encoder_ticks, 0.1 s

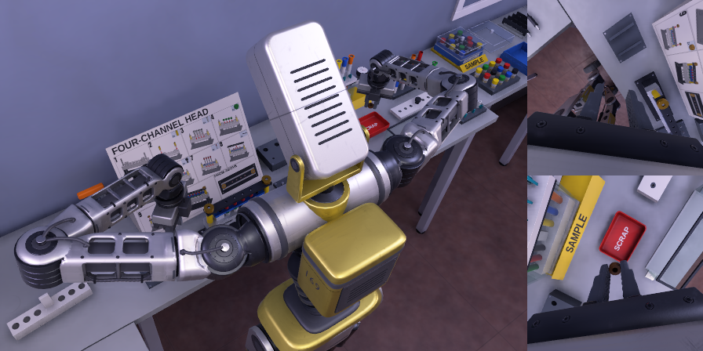R joints 97 76 -116 78 -96 62 -127, 450 -561 147, 17 -18 -97, -74 -67 0, 18. L joints 115 68 -116 142 94 -81 -61, 277 227 232, 0 0 -100, 73 -68 0, 36. Torso joints 482. Base. Camera -383 428 1216, 54 -37 -76, -53 -84 3
3152,2910,728,2931,960,2757,599,18,3357,2822,733,3668,3114,1121,1356,36,482,0,0,2048

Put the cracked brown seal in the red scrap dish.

3122,2887,728,2834,1008,2707,474,0,3355,2821,732,3668,3111,1122,1357,36,483,0,0,2048
